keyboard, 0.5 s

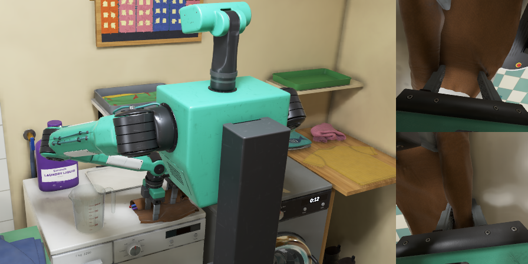R -64 976 1675, -11 99 -6, -48 0 88, 32. L -131 975 1568, -6 100 4, 47 6 -88, 64. Base. Camera 991, 2 38 93, 100 -5 0

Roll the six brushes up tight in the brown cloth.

R> r10 s1 z16
